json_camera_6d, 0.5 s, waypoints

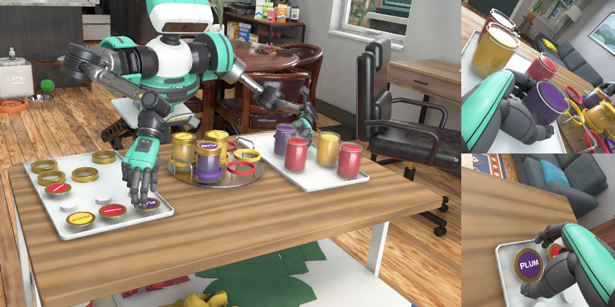R -201 99 1157, -6 93 36, -19 35 -92, 72, tips 15 3 125, 24 91 125, 6 91 125, -10 40 67, -22 39 60. L 174 -46 1544, -82 38 -43, -55 -34 76, 59, tips 16 -11 124, 21 -84 125, 4 -85 125, -12 -85 121, -27 -81 109. Base. Camera 580, 6 -93 -37
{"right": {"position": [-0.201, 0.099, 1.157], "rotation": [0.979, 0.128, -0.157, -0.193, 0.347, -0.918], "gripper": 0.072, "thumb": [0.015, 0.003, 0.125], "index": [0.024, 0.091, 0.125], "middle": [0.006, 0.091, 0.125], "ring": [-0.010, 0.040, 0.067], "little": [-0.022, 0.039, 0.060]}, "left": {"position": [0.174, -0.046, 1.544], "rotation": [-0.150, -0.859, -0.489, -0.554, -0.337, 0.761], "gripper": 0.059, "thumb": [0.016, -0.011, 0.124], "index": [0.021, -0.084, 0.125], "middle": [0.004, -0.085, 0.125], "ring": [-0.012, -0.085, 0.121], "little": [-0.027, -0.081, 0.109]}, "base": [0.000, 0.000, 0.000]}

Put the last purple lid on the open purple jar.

{"right": {"position": [-0.202, 0.115, 1.163], "rotation": [0.979, 0.127, -0.157, -0.193, 0.346, -0.918], "gripper": 0.072, "thumb": [0.015, 0.002, 0.124], "index": [0.024, 0.091, 0.125], "middle": [0.006, 0.091, 0.125], "ring": [-0.010, 0.040, 0.067], "little": [-0.021, 0.039, 0.060]}, "left": {"position": [0.174, -0.046, 1.544], "rotation": [-0.149, -0.859, -0.489, -0.554, -0.337, 0.761], "gripper": 0.043, "thumb": [0.018, -0.051, 0.113], "index": [0.020, -0.062, 0.122], "middle": [0.005, -0.071, 0.122], "ring": [-0.012, -0.079, 0.121], "little": [-0.027, -0.081, 0.109]}, "base": [0.000, 0.000, 0.000]}
